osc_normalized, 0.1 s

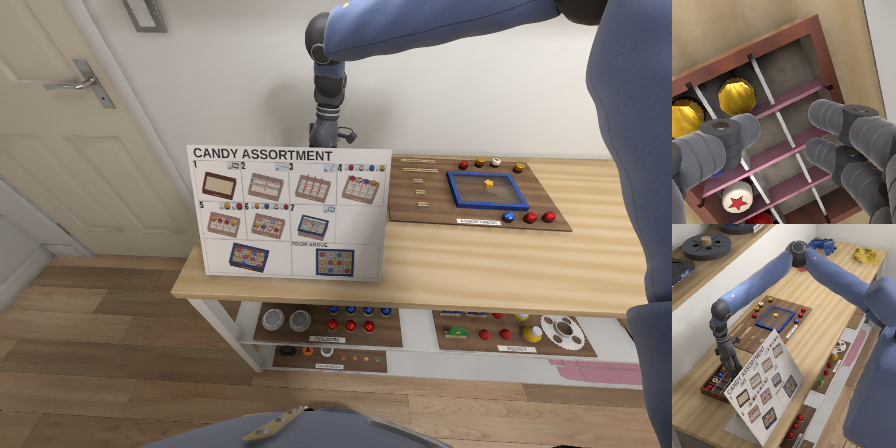R 747 117 63, -20 8 -98, -90 37 22, 33, tips 0 -29 177, 15 27 178, -15 27 178. Base. Camera 135 7 554, 66 8 -75, 11 -99 0

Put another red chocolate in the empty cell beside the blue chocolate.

[-0.002, -0.002, -0.001, 0.000, 0.000, 0.000, 0.57, 0.000, 0.000, 0.000, 0.000, 0.000, 0.000, 0.000, 0.000, 0.000, 0.000, 0.000, 0.000]
